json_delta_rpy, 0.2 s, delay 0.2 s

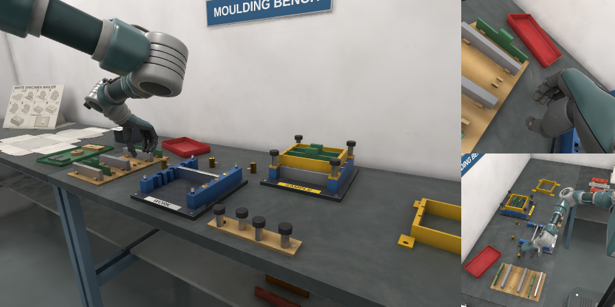R 523 28 86, 4 1 -100, 100 4 4, 29, tips 15 24 124, 21 69 126, 4 69 125, -12 69 121, -28 71 109. Base. Camera -46 -713 347, 79 53 -30, 54 -84 -3

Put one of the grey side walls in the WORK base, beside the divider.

{"arm": {"position": {"x": -3.4, "y": 45.7, "z": -4.3}, "rotation": {"roll": -0.2, "pitch": 0.7, "yaw": -0.9}}}
